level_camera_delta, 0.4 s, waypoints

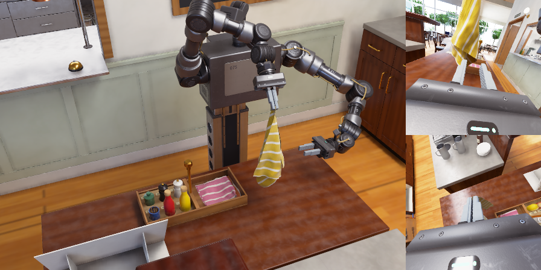R 228 809 1322, 14 67 -73, -98 0 -19, 2. L 383 1100 1429, -93 -12 -36, -36 0 93, 31. Base. Camera 1272, -3 57 82, 100 4 0

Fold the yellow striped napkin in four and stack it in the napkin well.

R500500500496500499502 L500500500 B500500500
